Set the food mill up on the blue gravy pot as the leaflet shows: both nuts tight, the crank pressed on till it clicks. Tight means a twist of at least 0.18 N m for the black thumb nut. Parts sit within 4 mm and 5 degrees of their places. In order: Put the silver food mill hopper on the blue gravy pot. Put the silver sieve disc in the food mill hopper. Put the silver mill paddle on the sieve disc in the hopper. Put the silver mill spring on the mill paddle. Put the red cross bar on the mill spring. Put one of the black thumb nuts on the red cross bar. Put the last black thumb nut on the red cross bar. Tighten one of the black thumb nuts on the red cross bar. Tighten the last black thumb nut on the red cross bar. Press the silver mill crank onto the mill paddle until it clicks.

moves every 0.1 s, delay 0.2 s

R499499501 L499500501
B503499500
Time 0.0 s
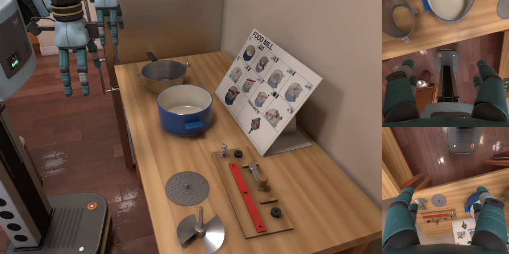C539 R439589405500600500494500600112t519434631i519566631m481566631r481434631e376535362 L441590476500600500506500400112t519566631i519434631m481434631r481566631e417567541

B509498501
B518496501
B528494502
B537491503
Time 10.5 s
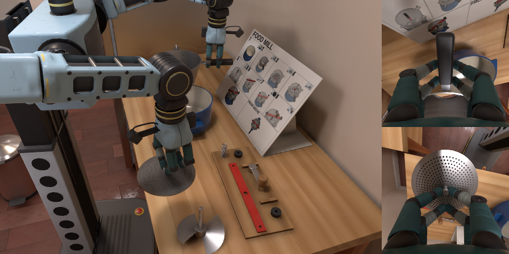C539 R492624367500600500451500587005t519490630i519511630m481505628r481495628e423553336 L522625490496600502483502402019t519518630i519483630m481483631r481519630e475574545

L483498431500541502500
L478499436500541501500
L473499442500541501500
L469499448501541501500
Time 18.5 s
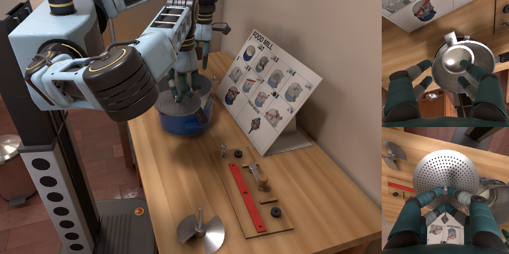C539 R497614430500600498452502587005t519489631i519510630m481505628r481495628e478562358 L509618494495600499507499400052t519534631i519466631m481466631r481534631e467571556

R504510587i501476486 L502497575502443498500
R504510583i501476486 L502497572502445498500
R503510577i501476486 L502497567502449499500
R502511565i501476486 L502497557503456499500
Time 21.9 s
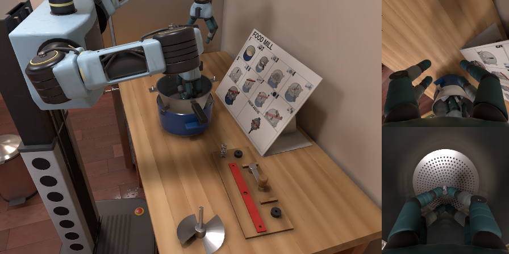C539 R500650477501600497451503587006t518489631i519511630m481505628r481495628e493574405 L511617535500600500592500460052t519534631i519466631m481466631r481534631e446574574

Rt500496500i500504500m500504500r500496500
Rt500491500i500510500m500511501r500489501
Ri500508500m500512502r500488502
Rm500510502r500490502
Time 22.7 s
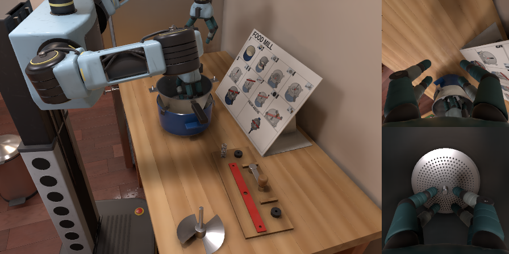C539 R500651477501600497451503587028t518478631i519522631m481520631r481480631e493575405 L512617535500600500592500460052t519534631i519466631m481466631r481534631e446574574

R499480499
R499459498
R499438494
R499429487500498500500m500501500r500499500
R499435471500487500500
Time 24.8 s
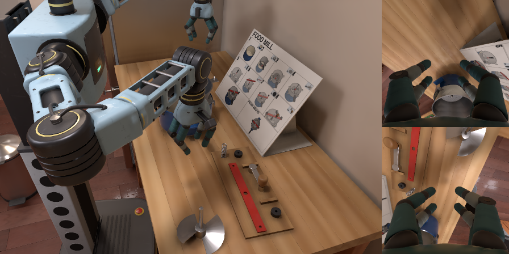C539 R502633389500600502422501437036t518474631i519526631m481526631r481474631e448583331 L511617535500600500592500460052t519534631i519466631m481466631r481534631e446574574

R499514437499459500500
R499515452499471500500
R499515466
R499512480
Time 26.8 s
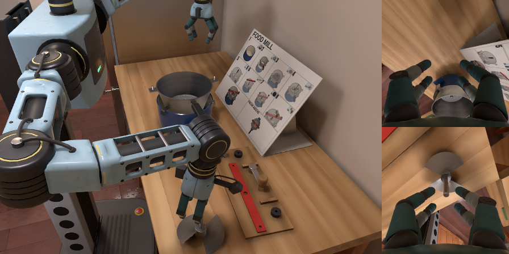C539 R503655359488599504470500405036t518474631i519526631m481526631r481473631e439587329 L512617535500600500592500460052t519534631i519466631m481466631r481534631e446574574

R498533500
R499522500
hold
hold
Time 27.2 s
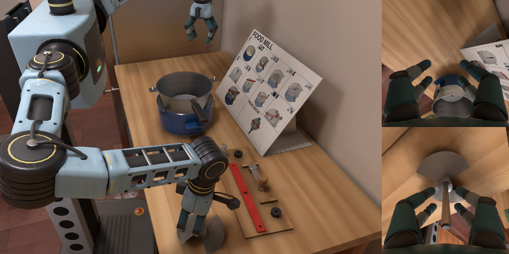C539 R503666359488599503470500405036t518474631i519526631m481526631r481474631e442588329 L512616535500600500592500460052t519534631i519466631m481466631r481534631e446574574

Rt500506500i500494500m500493500r500506500
Rt500503499i500497499m500497499r500503499
R499500500t500507498i500489497m500489497r500511497
Rt500505500i500495500m500495500r500505500
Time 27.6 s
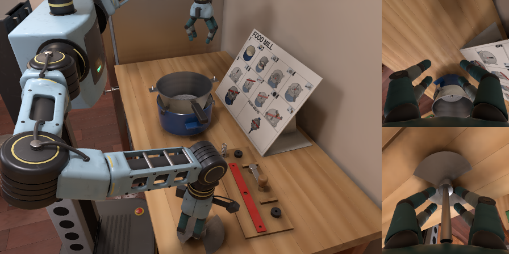C539 R503667359489599503470500405029t518478631i519523631m481522631r481477631e442588329 L511616535500600500592500460052t519534631i519466631m481466631r481534631e446574574

Rt500503501i500501501
Rt500497501m500498501r500502501
Rm500497500r500504500
Rt500507498i500490497m500492497r500508497
R499500500t500514495i500480493m500484493r500516493
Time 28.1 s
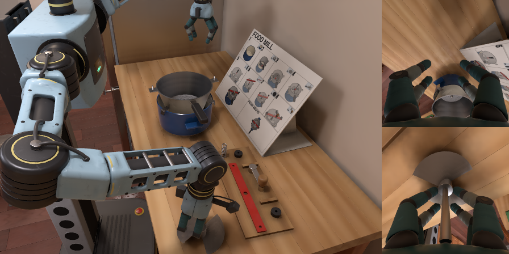C539 R503667359489599503470500405027t518479631i519522631m481517631r481483631e442588329 L512617535500600500592500460052t519534631i519466631m481466631r481534631e446574574

Rt500518494i500475490m500479490r500520490
Ri500476490m500484492
Ri500476489r500512494
hold
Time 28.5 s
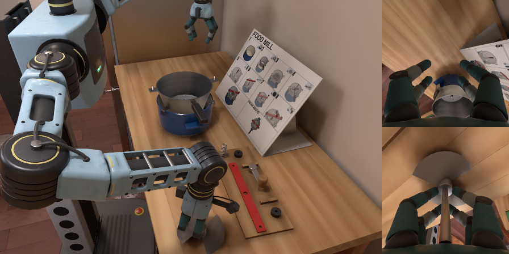C539 R503667359489599503470500405021t518482630i519519631m481506627r481494627e442588329 L512617535500600500592500460052t519534631i519466631m481466631r481534631e446574574

hold
R499481503
R498462508
R497448520
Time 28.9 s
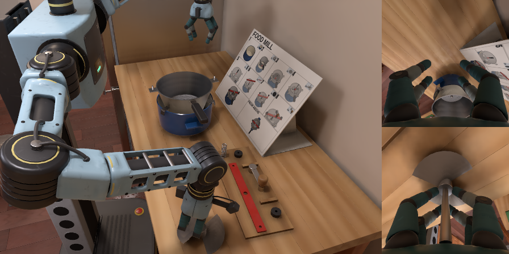C539 R503666359489599503470500405021t518482630i519519631m481505627r481494627e441588329 L512617535500600500592500460052t519534631i519466631m481466631r481534631e446574574

R496444532
R495448544
R495453552500499501500
R494458557
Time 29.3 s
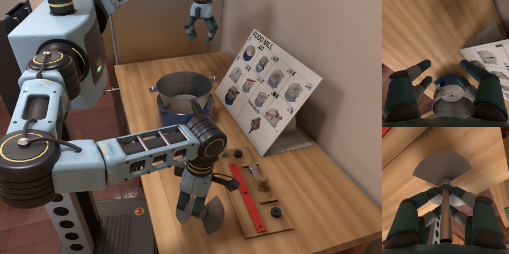C539 R502650367489599503469500405021t518482630i519519631m481505627r481494627e441587329 L511616535500600500592500460052t519534631i519466631m481466631r481534631e446574574

R493461559
R493462560500499500500
R492463561e539486517
R492465562
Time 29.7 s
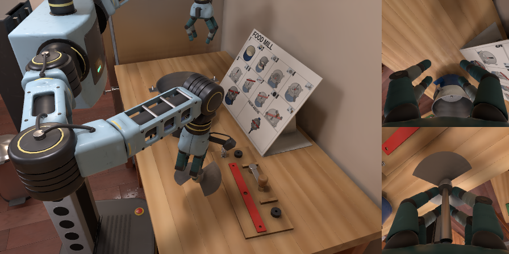C539 R501637385489599503470499405021t518482630i519519631m481505627r481494627e450585332 L512617535500600500592500460052t519534631i519466631m481466631r481534631e446574574

R492468563500499500500
R492472565
R492477567501499501500
R492483569501499501500
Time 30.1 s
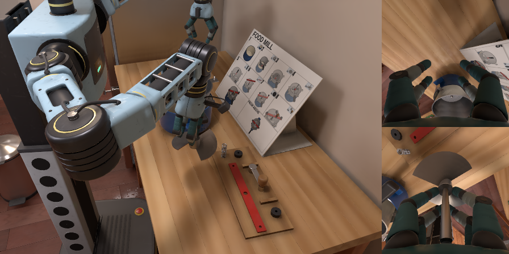C539 R499627405489599502471499404021t518482630i519519631m481505627r481494627e464580339 L512617535500600500592500460052t519534631i519466631m481466631r481534631e446574574

R492489570e545486547
R492493570501499500500e542486552
R491495570e538487556
R491496570501499499500e534490559
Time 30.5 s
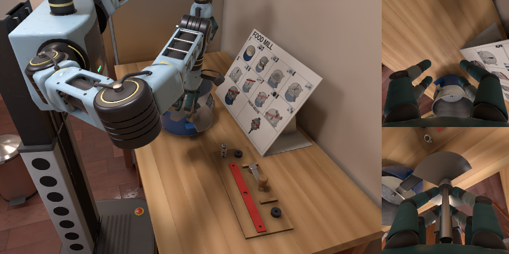C539 R497623427488599502472499404021t518482630i519519631m481505627r481494627e479575354 L512617535500600500592500460052t519534631i519466631m481466631r481534631e446574574

R491497571501499499500e529490560
R491497571
R491498571501499500500
R491499569
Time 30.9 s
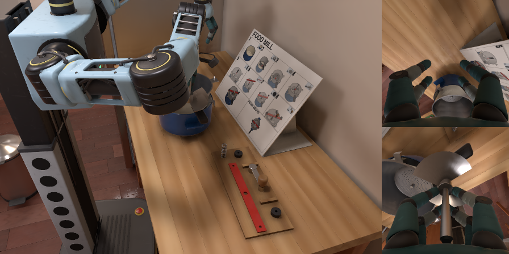C539 R494622449488599502473498404021t518482630i519519631m481505627r481494627e489571373 L512617535500600500592500460052t519534631i519466631m481466631r481534631e446574574

R491500565502499499500
R493503554502499499500
R494506540
R496506523
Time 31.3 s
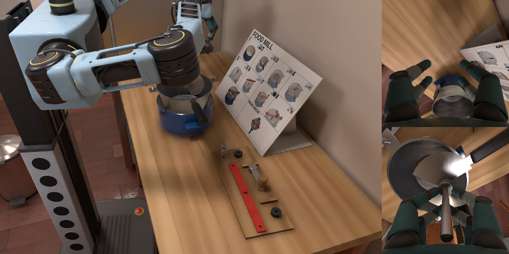C539 R492622471488599502475498403021t518482630i519519631m481505627r481494627e493571393 L512617536500600500592500460052t519534631i519466631m481466631r481534631e446574574

R497504511
hold
hold
hold
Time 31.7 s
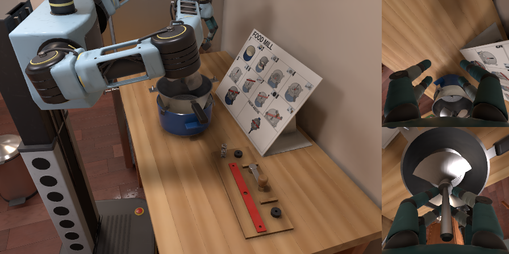C539 R491624477488599502475499403020t518482630i519519631m481505627r481494627e493571399 L512617535500600500592500460052t519534631i519466631m481466631r481534631e446574574

hold
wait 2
R499499497
hold
hold
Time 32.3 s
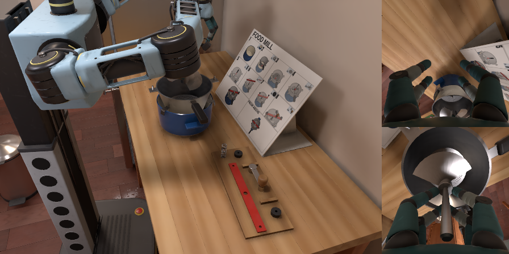C539 R491624477488599503475500403020t518482630i519519631m481505627r481494627e493571399 L512617535500600500592500460052t519534631i519466631m481466631r481534631e446574574

hold
hold
R497512499498500496500
R496525499497500493500
R495538499497500493500
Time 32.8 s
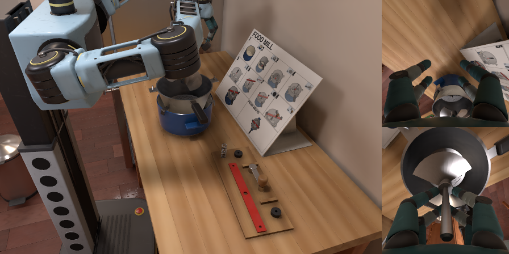C539 R491625476489599502475500403020t518482630i519519631m481505627r481494627e493571399 L512617535500600500592500460052t519534631i519466631m481466631r481534631e446574574

R496542498
R497538498500500497500
R498531498
R499522498
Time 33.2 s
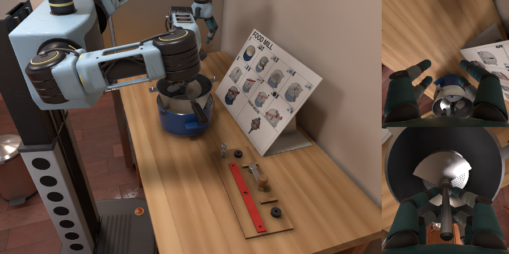C539 R491637476495600500475498403020t518482630i519519631m481505627r481494627e494575400 L511617536500600500592500460052t519534631i519466631m481466631r481534631e446574574

R499517499
R499514499
R499513499500500500500t500511496i500481493m500491496r500508496
Rt500504499i500493498m500497499r500503499
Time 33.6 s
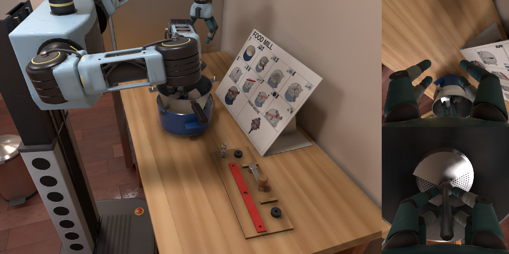C539 R490644476496600500475499403020t518482630i519519631m481505627r481494627e494578400 L512617535500600500592500460052t519534631i519466631m481466631r481534631e446574574

Rt500499500i500501500m500501500r500499500
Rt500497500i500503500m500503500r500497500
Rt500495500i500505500m500505500r500495500
Rt500491500i500508500m500514502r500486502
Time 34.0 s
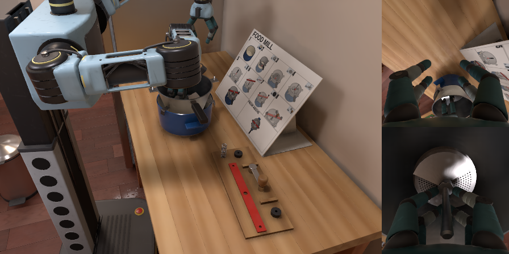C539 R491647476495600500475499403025t518480631i519521631m481507627r481492627e494579401 L512617535500600500592500460052t519534631i519466631m481466631r481534631e446574574

Rt500494500i500505500m500515503r500485503
Rt500498500i500502500m500513503r500487503
Rm500509502r500492502
Rr500495501
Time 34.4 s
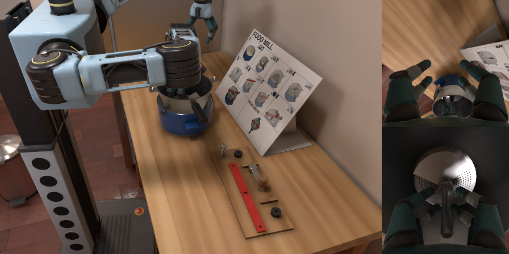C539 R491647476495600500475499403038t518473631i519527631m481521630r481479630e494579401 L511617535500600500592500460052t519534631i519466631m481466631r481534631e446574574

Rr500497501
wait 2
R499480499t500499500
R500460498
R503440494500504500500
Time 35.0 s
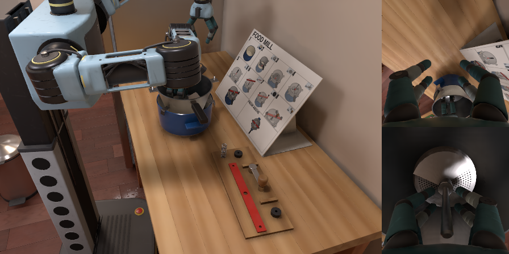C539 R491646476495600500475499403036t518474631i519527631m481526631r481474631e494579401 L511617535500600500592500460052t519534631i519466631m481466631r481534631e446574574

R507434489500509500500m500501500r500499500
R515446479500523500500
R524464469500537499500
R531484461499547499500e494486463
